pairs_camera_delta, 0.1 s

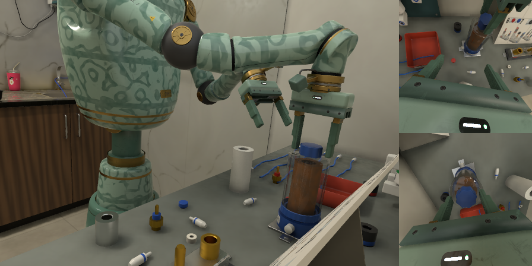R 240 30 597, -9 97 23, -73 -22 65, 61. L 196 -30 741, 29 87 -39, -85 5 -52, 95. Base. Camera 1144, 8 -97 -23

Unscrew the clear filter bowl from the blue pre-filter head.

R: position x=+0 y=+0 z=+1 rotation rx=-2.1 ry=+26.7 rz=+6.4 | L: position x=+0 y=+0 z=+0
